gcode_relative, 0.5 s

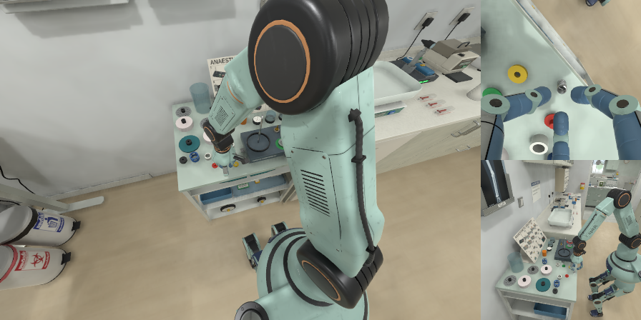R 373 129 64, -2 -1 -100, -25 97 -1, 26, tips 0 -21 146, 18 11 146, -18 11 146. Base. Head -20 59. Camera 38 187 681, 49 -18 -86, -34 -94 0

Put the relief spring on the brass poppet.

G91 G1 X-0.6 Y1.4 Z-5.0 A0.0 B0.0 C0.0 S26.2
